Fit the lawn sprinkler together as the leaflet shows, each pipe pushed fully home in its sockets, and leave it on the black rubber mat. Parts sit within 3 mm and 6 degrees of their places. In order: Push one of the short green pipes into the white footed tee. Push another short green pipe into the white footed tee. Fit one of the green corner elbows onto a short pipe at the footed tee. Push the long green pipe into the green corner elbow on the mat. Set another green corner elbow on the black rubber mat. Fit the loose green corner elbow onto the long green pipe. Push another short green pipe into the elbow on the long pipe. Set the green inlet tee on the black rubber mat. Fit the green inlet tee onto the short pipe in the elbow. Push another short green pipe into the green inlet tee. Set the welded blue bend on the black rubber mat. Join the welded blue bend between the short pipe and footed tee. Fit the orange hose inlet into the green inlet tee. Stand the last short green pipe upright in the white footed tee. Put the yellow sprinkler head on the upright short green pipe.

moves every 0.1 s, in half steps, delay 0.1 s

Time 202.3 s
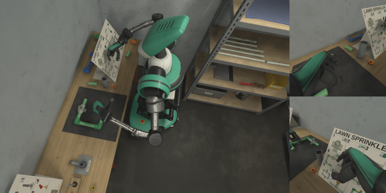C565 R458786460497586450401491491024t515520625i516574626m506543574r490540566l479539559e544765546 L444807376515586548591508458023t515480624i515426625m507457574r490460566l479461559e535782311

hold
hold
R498486501t500499500
R498466501t500496500i500504500
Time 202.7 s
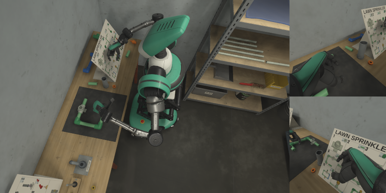C565 R458786460497586450401491491024t515520625i516574626m506543574r490540566l479539559e544765545 L444806376515586548591508458023t515480624i515426625m507457574r490460566l479461559e535782311

R500440500503498501500
R501420497506494499500
R499398498511490500500
R496384502513486501500
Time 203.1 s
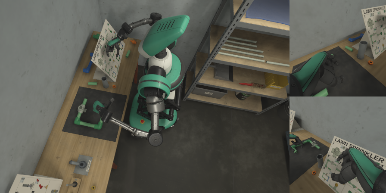C565 R458772460498588452401491488029t515516625i516578626m506543574r490540566l479539559e539764545 L444806376515586548591508458023t515480624i515426625m507457574r490460566l479461559e535782311

R492378512516484502500
R485384526519484503500
R475402552521482504500
R466426576521482504500
